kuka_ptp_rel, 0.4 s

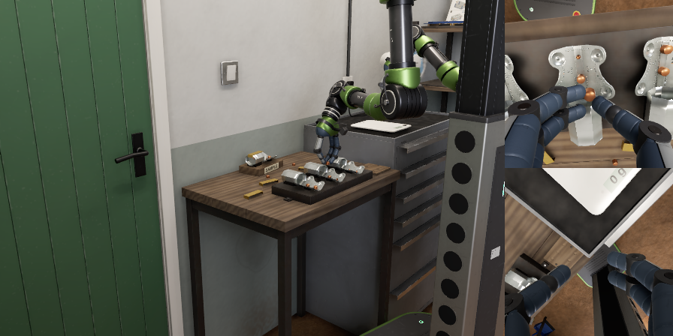R joints 7 -7 132 37 -103 131, 408 -197 285, 0 0 -100, -52 -85 0, 39, tips 0 -29 145, 12 28 146, -12 28 146. L joints -15 -17 110 -40 -103 -79, 338 222 104, 0 1 -100, -2 100 1, 6, tips 0 12 145, 12 -12 146, -12 -10 146. Torso joints 825. Base. Camera -891 1354 558, 80 -53 -28, -56 -83 -2

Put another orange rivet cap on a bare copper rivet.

R: GRIP(39.1)
L: PTP_REL {A1 -3.84, A2 -1.56, A3 -2.99, A4 1.38, A5 1.76, A6 5.79}
L: GRIP(4.1)
